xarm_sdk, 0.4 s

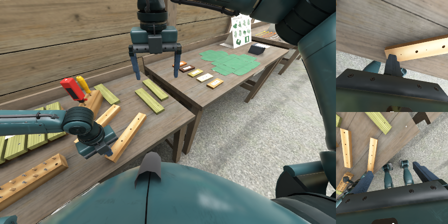R 444 -17 317, 0 0 -100, 0 -100 0, 110. L 324 205 53, 0 1 -100, 58 -81 0, 0. Base. Camera 108 -10 499, 67 -8 -73, -12 -99 0
right.set_servo_cartesian([444.2, -16.7, 317.1, -179.9, 0.0, 0.0])
right.set_gripper_position(850)
left.set_servo_cartesian([324.0, 205.0, 52.5, -179.7, -0.2, 35.8])
left.set_gripper_position(0)
base.move(0.0, 0.0, 0.0)

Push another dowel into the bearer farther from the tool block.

right.set_servo_cartesian([444.2, -16.6, 316.8, -180.0, 0.0, 0.0])
left.set_servo_cartesian([326.5, 260.5, 71.5, -179.8, -0.2, 35.8])
left.set_gripper_position(155)
base.move(0.0, 0.1, 0.0)
